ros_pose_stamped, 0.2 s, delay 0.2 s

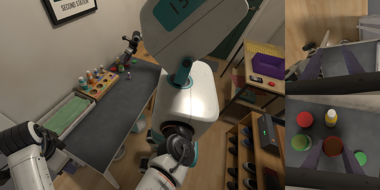R 475 -529 61, 37 -8 -93, -22 -97 0, 49. L 413 342 179, 0 0 -100, 97 -23 0, 52. Base. Camera 137 394 728, 12 -65 -75, -97 -24 5
right_pose: {position: {x: 0.4753, y: -0.5293, z: 0.0611}, orientation: {x: 0.975, y: -0.111, z: 0.190, w: 0.020}}
right_gripper: {position: 0.0491}
left_pose: {position: {x: 0.4131, y: 0.3424, z: 0.1793}, orientation: {x: 0.784, y: 0.621, z: 0.001, w: 0.003}}
left_gripper: {position: 0.0519}
base: {forward: 0.0000, left: 0.0000, turn_left: 0.000}

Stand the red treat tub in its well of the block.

right_pose: {position: {x: 0.4791, y: -0.5125, z: 0.1156}, orientation: {x: 0.976, y: -0.111, z: 0.189, w: 0.021}}
right_gripper: {position: 0.0391}
left_pose: {position: {x: 0.4131, y: 0.3425, z: 0.1793}, orientation: {x: 0.784, y: 0.621, z: 0.001, w: 0.003}}
